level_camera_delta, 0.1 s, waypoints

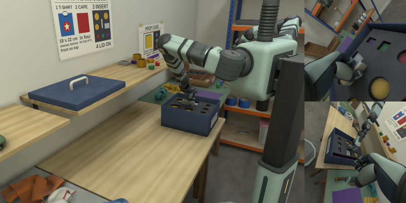R 465 411 1447, 0 100 0, -93 0 -36, 35, tips 12 15 104, 17 63 106, 3 63 105, -11 64 102. L 231 564 1313, 2 100 0, -53 1 -85, 6, tips 13 -28 105, 18 -47 105, 3 -46 105, -10 -45 102. Base. Camera 693, 0 39 92, 100 0 0

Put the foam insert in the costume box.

R499500500500500499500t500500500i500500500m500500500r500500500 L500511500500500500494t500489497i499507497m500501500r500502499 B500500500
